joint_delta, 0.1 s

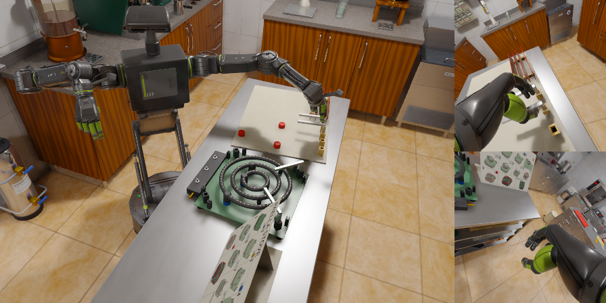R joints 129 67 -96 115 88 -86 49, 440 -281 1167, 0 0 -100, 100 0 0, 24, tips 15 28 125, 23 66 125, 6 66 125, -10 40 66, -22 39 59. L joints 113 63 -120 55 66 -104 137, 430 686 1033, 16 25 -96, 83 -56 -1, 28, tips 15 -25 124, 23 -69 125, 6 -68 125, -10 -40 66, -21 -39 60. Torso joints 410. Base. Camera 1520 -183 1948, -71 26 -65, 32 95 3

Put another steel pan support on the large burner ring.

R500500500500500500500501t499500500i500500500m500500500r500500500l500500500 L494502501503500505506501t500500500i500499500m500500500r500500499l500500500 B500500500
